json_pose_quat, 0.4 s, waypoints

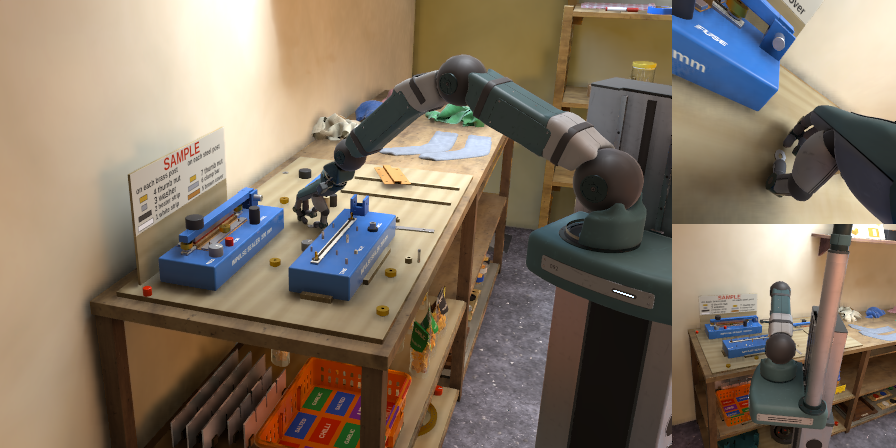R 134 -713 10, 0 0 -100, 8 -100 0, 12, tips 17 27 106, 18 66 108, 6 43 74. Base. Camera 1235 595 701, -62 -69 -37, -74 67 1
{"arm": {"position": [0.134, -0.713, 0.010], "rotation": [0.001, -0.999, -0.040, 0.000], "gripper": 0.012, "thumb": [0.017, 0.027, 0.106], "index": [0.018, 0.066, 0.108], "middle": [0.006, 0.043, 0.074]}, "base": [0.000, 0.000, 0.000]}

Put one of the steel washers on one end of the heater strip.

{"arm": {"position": [0.134, -0.713, 0.006], "rotation": [0.001, -0.999, -0.041, -0.001], "gripper": 0.011, "thumb": [0.017, 0.029, 0.106], "index": [0.018, 0.064, 0.108]}}
